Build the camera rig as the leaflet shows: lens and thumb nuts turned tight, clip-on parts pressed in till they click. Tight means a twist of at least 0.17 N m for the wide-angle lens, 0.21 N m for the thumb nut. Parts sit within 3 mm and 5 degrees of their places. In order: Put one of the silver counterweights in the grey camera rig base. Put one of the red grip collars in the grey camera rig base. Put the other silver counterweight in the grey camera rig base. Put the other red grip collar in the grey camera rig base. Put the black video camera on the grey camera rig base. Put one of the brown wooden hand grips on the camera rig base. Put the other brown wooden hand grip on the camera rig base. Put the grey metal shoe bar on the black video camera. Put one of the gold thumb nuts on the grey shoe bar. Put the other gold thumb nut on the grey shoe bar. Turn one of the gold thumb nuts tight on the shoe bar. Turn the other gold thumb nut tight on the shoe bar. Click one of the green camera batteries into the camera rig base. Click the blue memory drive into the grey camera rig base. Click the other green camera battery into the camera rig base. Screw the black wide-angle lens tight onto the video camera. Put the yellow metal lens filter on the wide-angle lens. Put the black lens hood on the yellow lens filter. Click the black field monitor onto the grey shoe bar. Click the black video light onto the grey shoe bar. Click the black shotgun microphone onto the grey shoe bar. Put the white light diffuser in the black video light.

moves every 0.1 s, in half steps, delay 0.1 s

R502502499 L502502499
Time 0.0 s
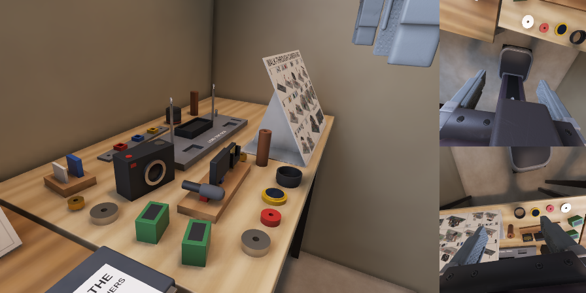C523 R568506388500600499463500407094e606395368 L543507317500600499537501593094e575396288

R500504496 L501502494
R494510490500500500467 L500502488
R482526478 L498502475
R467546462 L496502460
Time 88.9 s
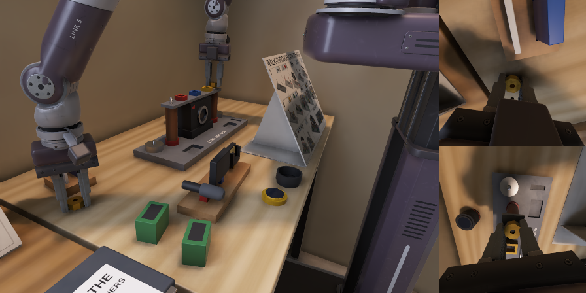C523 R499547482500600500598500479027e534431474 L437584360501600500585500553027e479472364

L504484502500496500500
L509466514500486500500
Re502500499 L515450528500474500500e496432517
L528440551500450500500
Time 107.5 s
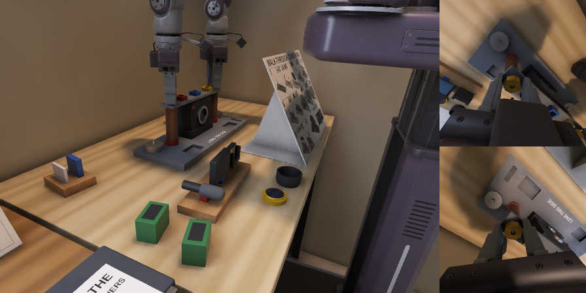C523 R499548483501600500548500412036e533432474 L471549429501600503478497597036e500431408

R502502499500388500500e506502498 L503502501500388496500e498498501
R503500501500388500500 L502502499500386496500
R502500499500386500500 L502502499498386497500
R502500499502386499500 L502500499498386497500
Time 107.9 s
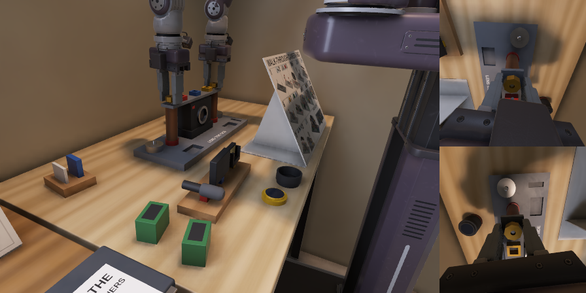C523 R499548483500600500597500477036e534432474 L472549429501600503412499548036e500431408

R502502499502386499500 L502500499501386497500
R502502499500386500500 L500500500501386497500
R502502499500394500494 L502502499500394496494
R502500499500432500500 L502502499499434498500
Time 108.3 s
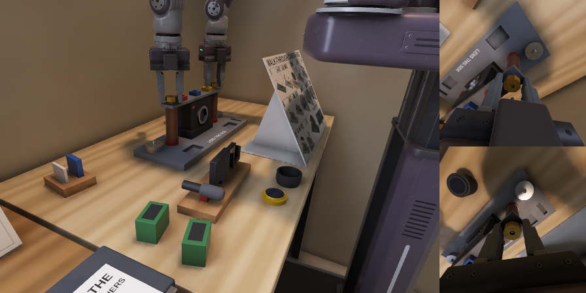C523 R499548482501600500582499557036e534432474 L471549429501600503405502468036e500431409

R502502499500474500494 L502502499500474500500
L502502499500496500494
R503502501500502500494
L502502499500502500494
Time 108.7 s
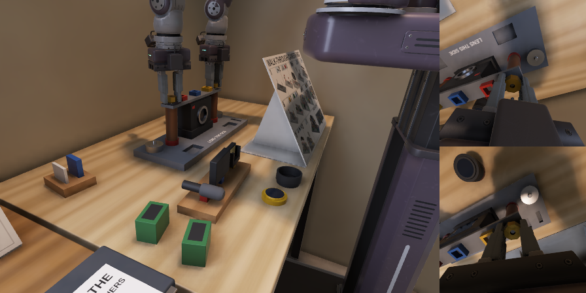C523 R499548482501600500569499573027e533432474 L472549429501600503414502449027e500431409

hold
R503502501500500500500
R503502501500508500500 L502502499500508500500
R503502501500548500500 L502502499499546503500
R503502501500590500500 L502502499500590504500
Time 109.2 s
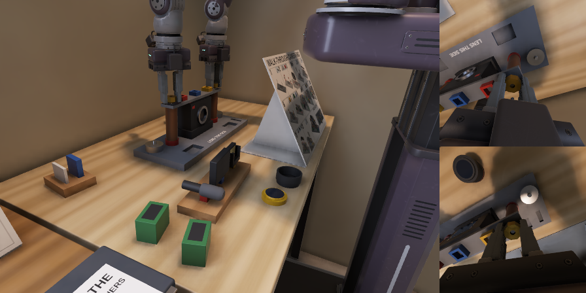C523 R499548482501600500573499569027e533432474 L472549429501600503411502454027e500431409

R503502501500612500500 L502502499500612504500
R503502501501614502500 L502502499500612504500
R503502501501616502500 L499502498502614506500
R503502501501616502500 L499502498502614506500
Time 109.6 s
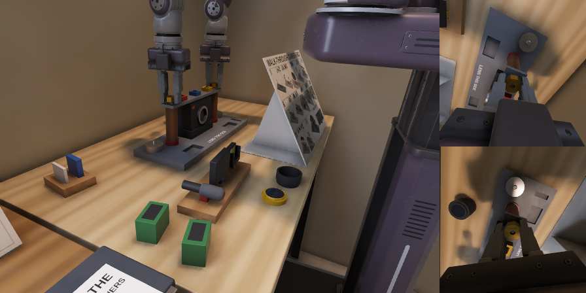C523 R499548482501600500600499496027e533432474 L472549429501600502405501532027e500431409

R503502501501616502500 L499502498502614506500
R503502501501614502500 L499502498502612506500
R503502501501614502500 L500502500502612506500
R503502501501616502500 L498502501504616507500
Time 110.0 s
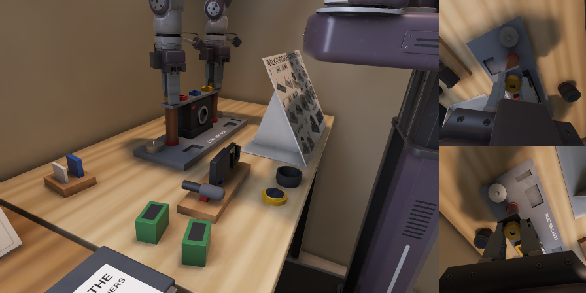C523 R499548482501600500563499423027e533432474 L472549429502600502461499592027e500432409

R503502501501616502500 L498502501504614507500
R503502501501616502500 L498502501503614505500
R503502501501614502500 L498502501503612505500
R503502501503614501500e503496498 L498502501503612505500e496492500
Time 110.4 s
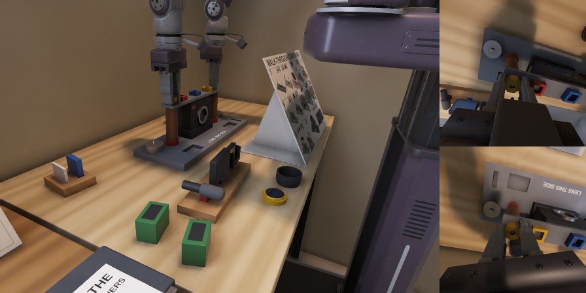C523 R499548482501600500484500401027e533432474 L472549428502600502544498590027e500432409

R503502501502616499500 L498502501503614505500
R503502501500614500500 L498502501503614505500
R503502501501614502500 L499502503503614505500
R503502501501616502500 L499502503503614505500
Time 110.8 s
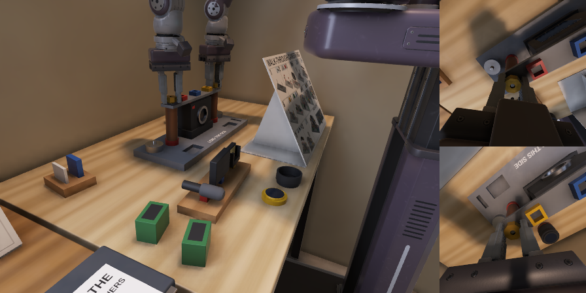C523 R499548482501600500415500447027e533432474 L472549428501600502596498526027e500432409

R503502501500614500500 L501500502502614506500
R503502501500614500500 L501500502502614506500
R503502501501614502500 L501502502502614506500
R503502501501614502500 L501502502502616506500
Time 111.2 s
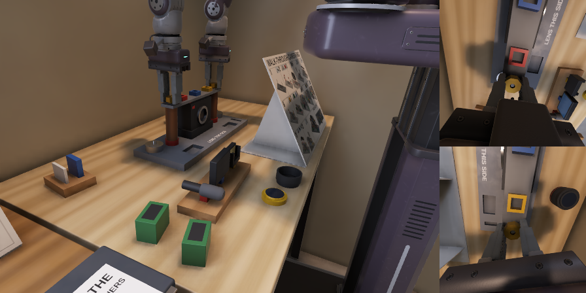C523 R499548482501600500404501528027e533432474 L472550428502600502584500446027e500432409

R503502501501614502500 L501502502504616507500
R503502501501614502500 L501502502504614507500
R503502501503614501500 L501502502504614507500
R503502501503606501500 L501500502503604505500
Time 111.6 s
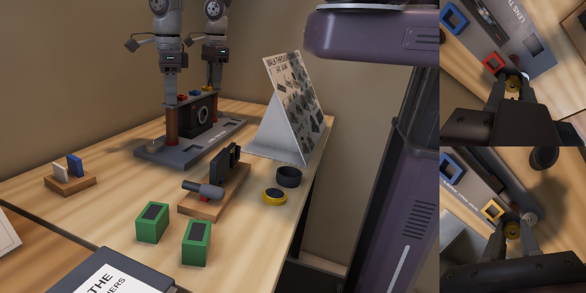C523 R499549482501600500457501590027e533432474 L472550429501600502514502401027e500432409

R503502501503568501500 L503500501502566503500
L503500501504524502500
L503500501503504501500
hold
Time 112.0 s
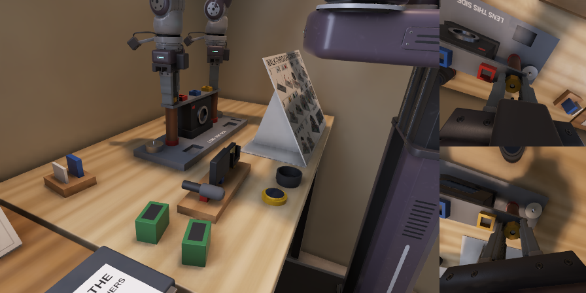C523 R499549482501600500496500600027e533432474 L471550429501600502474502403027e501432409

R503502501500500500500
hold
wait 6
R503502501501500502510 L503500501503500501510
R503502501501500502509 L503500501503500501509
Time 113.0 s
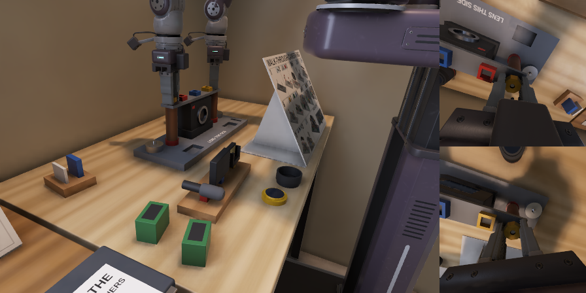C523 R499549482501600500497500600027e533432474 L471550429501600502474502403028e501432409

hold
L502500499
R500500500502474499500 L502500499500476500500
R502500499502430499500 L502502499499430498500
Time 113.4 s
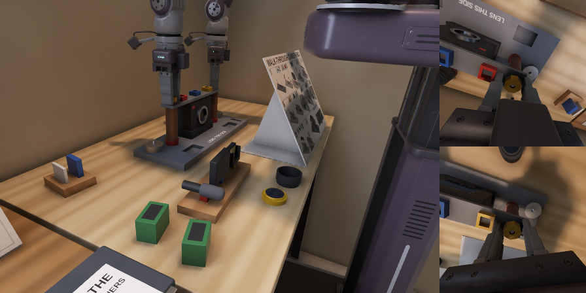C523 R499549483500600500495500600036e533432474 L472549429500600503476503403036e501432408

R502500499499398498500 L502502499500396496500
R502502499499388498500e506500501 L502502499500386496500
R502502499500388500500 L502500499500388496500
R502500499500386500500 L503500501500388496500
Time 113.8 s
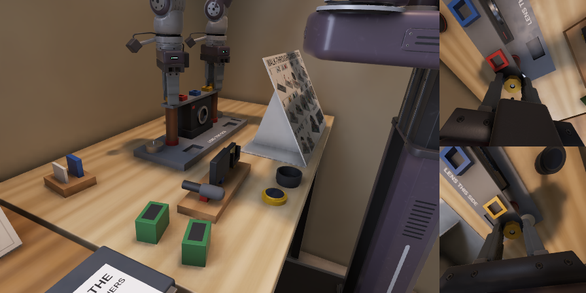C523 R499549483501600500429500570036e533432474 L472550429501600503548502413036e501432408

R502500499500386500500 L502500499500388496500
R502502499499386498500 L502502499500386496500
R502502499499386498500 L502502499498386497500
R502502499500386500500 L502502499498386497500
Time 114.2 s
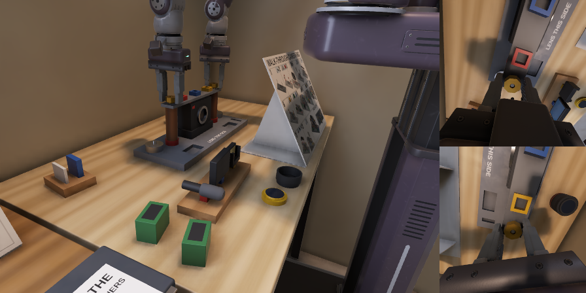C523 R499548482501600500400501494036e534432474 L472549429501600503597500477036e501432408

R502502499500386500500 L502502499500386496500
R502500499500386500500 L502502499500386496500
R502500499500386500500 L502502499500386496500
R500500500500386500500 L503500501500386496500
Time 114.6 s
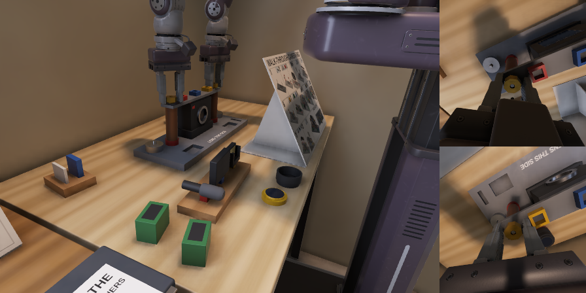C523 R499549482500600500439500421036e533432474 L472549429501600503582498558036e500432408

R500502500502386499500 L502500499501386497500
R503502501502386499500 L502502499499386498500
R502502499499386498500 L500502500500386496500
R502500499499388498500 L502500499500388496500
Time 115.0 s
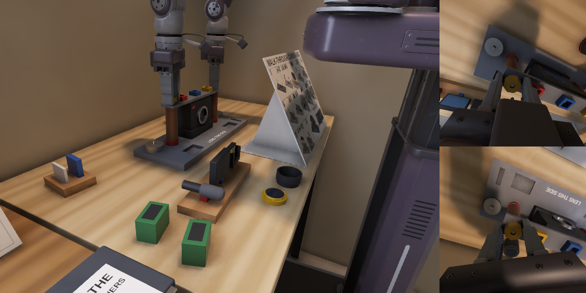C523 R499549483500600500519500402036e533432474 L472549429500600503511497599036e500431408

R502502499500386500500 L502500499500386496500
R502502499500386500500 L502502499500386496500
R502502499500386500500 L502502499500386496500
R502500499500386500500 L502502499500386496500
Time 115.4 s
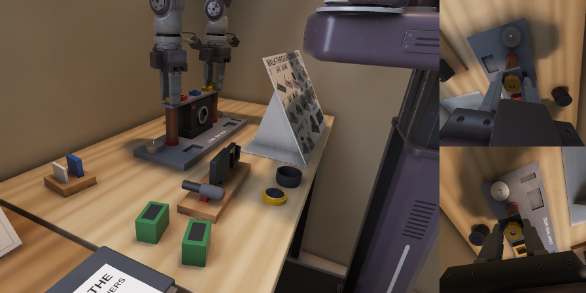C523 R499549483501600500586499449036e533432474 L472549429501600503432499574036e500431408

R503500501500386500500e508500497 L503502501499388498500e497498499
R503502501500386500500 L502500499499386498500
R502502499500386500500 L502500499500386496500
R502500499500388500500 L502500499500388496500
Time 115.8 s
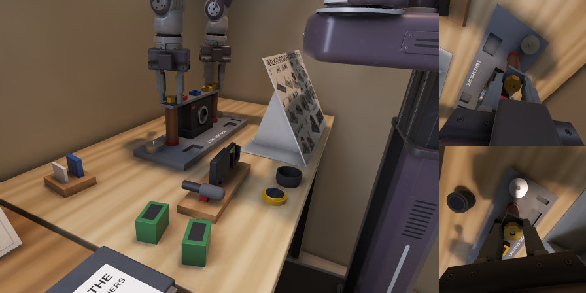C523 R499549483501600500595499530036e534432474 L472549429500600503400500499036e500431409

R502502499500410500494 L502502499499410498494
R502502499500456500500 L502502499500456500500
R502502499500488500494 L502502499500488500494
L502502499500500500500
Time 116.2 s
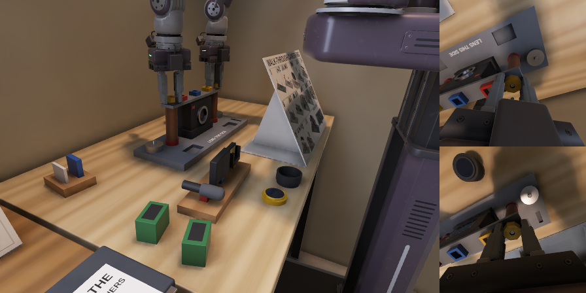C523 R499549482501600500568500574027e534432474 L472549429500600503414502449027e500431409

R503500501500502500494 L502502499500502500494
hold
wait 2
R503500501500526500500 L502500499500526500500
R503500501500570500500 L502502499501570502500
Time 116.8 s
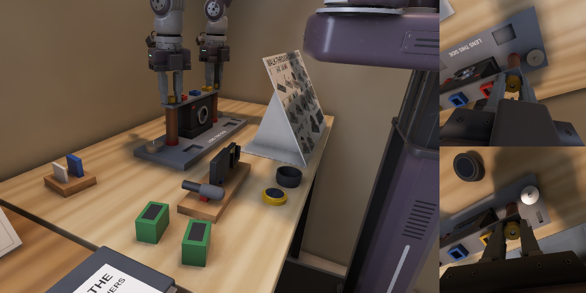C523 R499549482501600500570500572027e533432474 L472549429500600503412502452027e500431409

R503502501501602502500 L502502499500600504500
R503502501501616502500 L502502499500614504500
R503502501500616500500 L502502499500614504500
R503502501500614500500 L502502499502612506500
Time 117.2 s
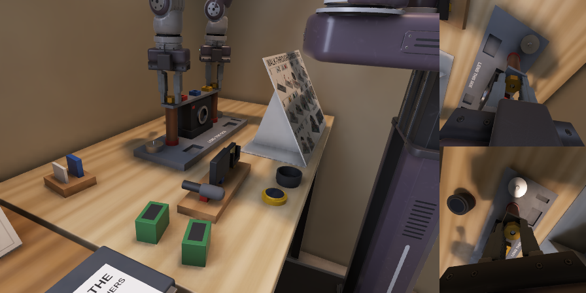C523 R499549482501600500600499506027e533432474 L472549429501600502403501523027e500431409

R502502499501614502500 L502502499502614506500
R502502499501616502500 L502500499502616506500
R502502499501614502500 L502500499503614505500
R502502499501614502500 L501500502503614505500
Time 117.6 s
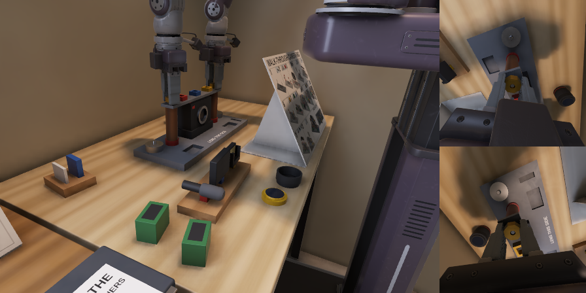C523 R499549482501600500570499429027e533432474 L472550429501600502453499588027e500432409

R503502501501612502500 L501500502503612505500
R501502502501612502500 L501500502503612505500
R501502502503614501500 L501500502503612505500
R501502502503614501500 L501502502503614505500e496494498
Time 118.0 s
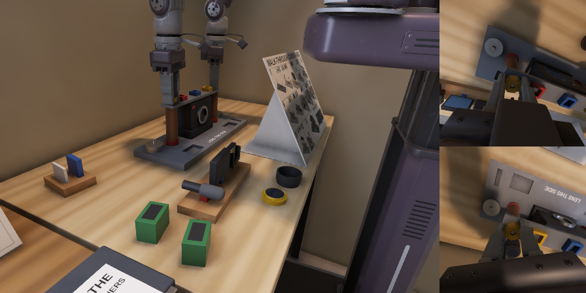C523 R499549482501600500494500400027e533432474 L472550429501600502534498594027e500432409

R501502502501614502500e503498498 L501502502503614505500
R501502502501612502500 L501502502503612505500
R501502502501614502500 L503502501502612503500
R501502502501616502500 L503502501502616503500
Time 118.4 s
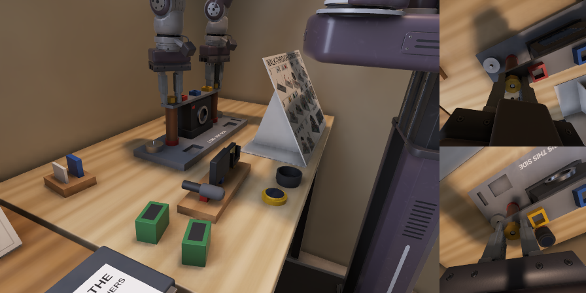C523 R499549482501600500422500438027e533433474 L472550429501600503593498537027e501432408

R501502502503614501500 L503502501502616506500e498496501
R501502502503614501500 L503500501502614506500
R501502502501614502500 L503500501502614506500
R503502501501612502500 L503500501502612506500
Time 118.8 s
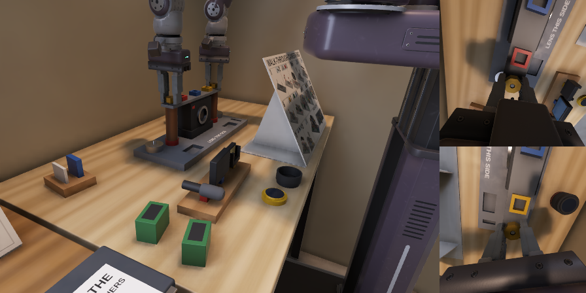C523 R499549482501600500402501519027e533432474 L472550429501600503589500454027e500432408

R503502501501612502500 L503502501502612506500
R503502501501614502500 L503502501502614506500
R503502501501614502500 L503502501503614505500
R503502501503614501500e508502497 L503502501503614505500e499498498
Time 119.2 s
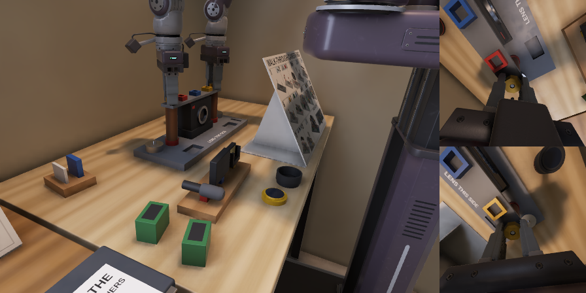C523 R499549482501600499448501586027e533432474 L472550429501600502525501403027e500432409

R503502501503588501500 L503502501503588505500
R503502501503544501500 L503500501504544502500
hold
L503500501503500501500
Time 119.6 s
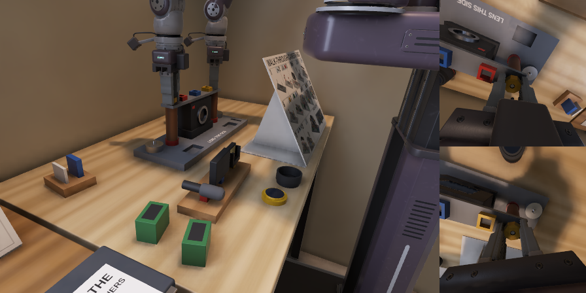C523 R499549482501600500497500600027e534433474 L472550429501600502474502403027e500432409

hold
hold
R503500501503498501510 L503500501503500501510
R503500501503500501509 L503500501503500501509
hold
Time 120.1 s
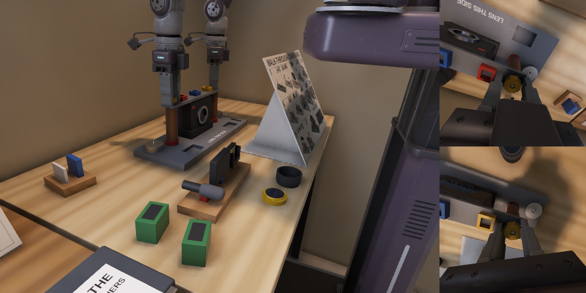C523 R499549482501600500497500600037e534433474 L472550429501600502474502403037e501432409

R503502501500500500500
R502502499500474500500 L500502500500478500500
R500502500500428500500 L500502500501440497500
R500500500500396500500 L502502499501412497500
